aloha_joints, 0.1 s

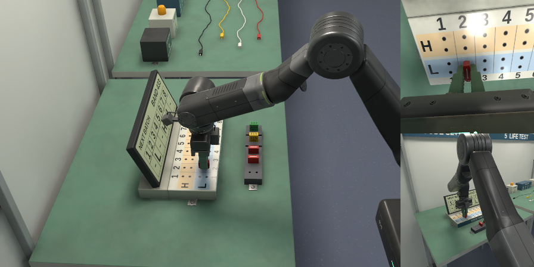R joints 13 50 66 0 64 -9, 632 -195 58, 0 0 -100, -5 -100 0, 11. Torso joints 386. Base. Camera 544 747 947, 7 -77 -64, -100 -4 -7
[0.219, 0.868, 1.147, -0.003, 1.125, -0.164, 0.10, 0.386, 0.000, 0.000, 0.000]

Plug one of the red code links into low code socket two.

[0.220, 0.891, 1.160, -0.003, 1.093, -0.171, 0.00, 0.385, 0.000, 0.000, 0.000]
